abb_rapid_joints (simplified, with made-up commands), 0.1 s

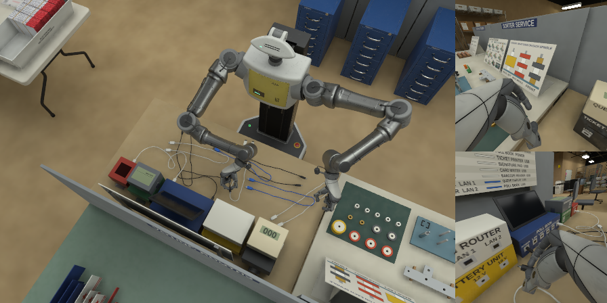R joints 71 24 -72 103 -156 108 -23, 625 23 83, 57 31 -76, 47 -88 -1, 0, tips 17 37 123, 20 56 124, 7 48 68, -11 47 60. L joints 79 107 -83 122 -124 57 -59, 550 465 223, 46 -27 -85, -49 -87 1, 15, tips 16 -29 122, 18 -73 124, 7 -47 80, -11 -44 71. Torso joints 684. Base. Camera 1134 374 1838, -36 -24 -90, -45 89 -5
T_ROB_R: MoveAbsJ [71.2,24.0,-72.0,102.7,-156.3,107.7,-22.6], v10, fine, tool0;
T_ROB_R: g_MoveTo 0.0;
T_ROB_R: Set_thumb [17.3,36.6,122.7];
T_ROB_R: Set_index [19.8,56.3,124.1];
T_ROB_R: Set_middle [7.4,48.4,67.6];
T_ROB_R: Set_ring [-11.0,47.2,60.2];
T_ROB_L: MoveAbsJ [79.3,107.2,-83.2,122.3,-123.8,56.6,-59.1], v10, fine, tool0;
T_ROB_L: g_MoveTo 15.1;
T_ROB_L: Set_thumb [16.1,-28.7,122.3];
T_ROB_L: Set_index [17.6,-73.0,123.8];
T_ROB_L: Set_middle [6.6,-47.0,80.1];
T_ROB_L: Set_ring [-10.7,-43.6,71.3];
Set_torso [683.8];
Set_base [0.0,0.0,0.0];

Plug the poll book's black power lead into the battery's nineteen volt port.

T_ROB_R: MoveAbsJ [75.8,15.8,-75.5,87.9,-150.7,112.4,-12.3], v600, fine, tool0;
T_ROB_R: Set_thumb [22.0,72.8,100.2];
T_ROB_R: Set_index [29.0,20.2,89.8];
T_ROB_R: Set_ring [-10.9,47.2,60.2];
T_ROB_L: MoveAbsJ [79.3,107.2,-83.1,122.3,-123.8,56.5,-59.1], v10, fine, tool0;
T_ROB_L: g_MoveTo 14.9;
T_ROB_L: Set_thumb [15.8,-28.0,121.9];
T_ROB_L: Set_index [17.5,-73.0,123.9];
T_ROB_L: Set_middle [6.5,-47.0,80.2];
T_ROB_L: Set_ring [-10.8,-44.2,71.2];
